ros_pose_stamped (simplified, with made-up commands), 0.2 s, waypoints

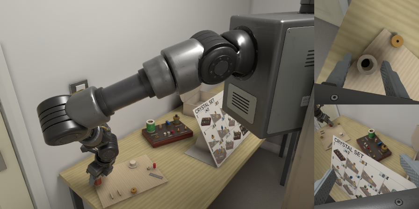R 493 -161 401, 25 80 -54, 97 -21 14, 110. L 372 575 41, 33 28 -90, 66 -75 0, 51. Base. Camera -420 532 709, 87 -25 -42, -29 -96 -3
right_pose: {position: {x: 0.4935, y: -0.1607, z: 0.4008}, orientation: {x: -0.661, y: -0.577, z: -0.408, w: 0.252}}
right_gripper: {position: 0.1100}
left_pose: {position: {x: 0.3716, y: 0.5755, z: 0.0413}, orientation: {x: -0.912, y: -0.345, z: -0.209, w: 0.077}}
left_gripper: {position: 0.0508}
base: {forward: 0.0000, left: 0.0000, turn_left: 0.000}

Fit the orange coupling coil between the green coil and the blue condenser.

right_pose: {position: {x: 0.4934, y: -0.1609, z: 0.4009}, orientation: {x: -0.661, y: -0.577, z: -0.408, w: 0.252}}
left_pose: {position: {x: 0.3717, y: 0.5754, z: 0.0411}, orientation: {x: -0.912, y: -0.345, z: -0.209, w: 0.077}}
left_gripper: {position: 0.0268}
